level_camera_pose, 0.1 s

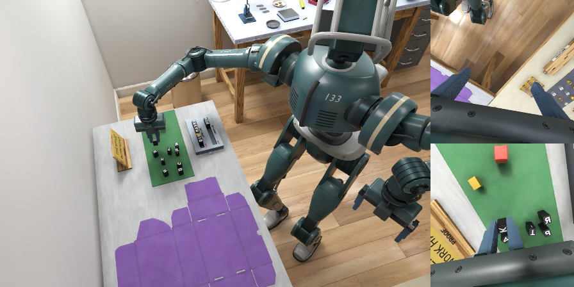R -281 978 843, 0 100 0, 99 0 10, 17. L 386 790 383, 0 100 0, 66 0 -75, 110. Base. Camera 1031, -3 77 64, 100 4 0
R430744461500600500599500510017 L597698346500600500566500425110 B500500500

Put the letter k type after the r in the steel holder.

R430739461500600500599500515009
